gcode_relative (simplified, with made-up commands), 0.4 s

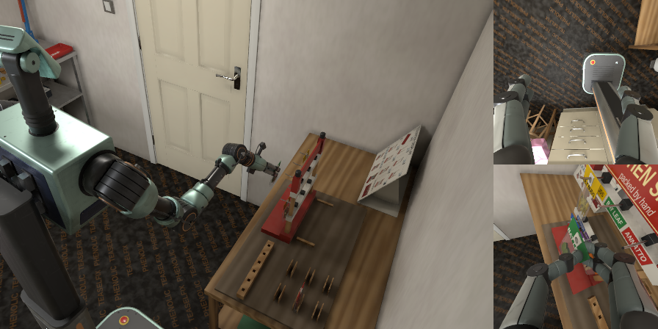R 714 -319 290, 66 -36 -66, -23 -93 27, 0, tips 0 2 140, 12 17 147, -12 15 147. L 243 256 185, 0 4 -100, -5 -100 -4, 126, tips 0 75 145, 12 -74 147, -12 -74 147. Base. Camera -326 -819 1329, 64 39 -66, 55 -83 5

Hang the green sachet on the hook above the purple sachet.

T1 G91 G1 X40.0 Y-13.6 Z16.8 A-4.4 B3.5 C-1.7 S0.4
T2 G91 G1 X-0.1 Y0.4 Z-0.1
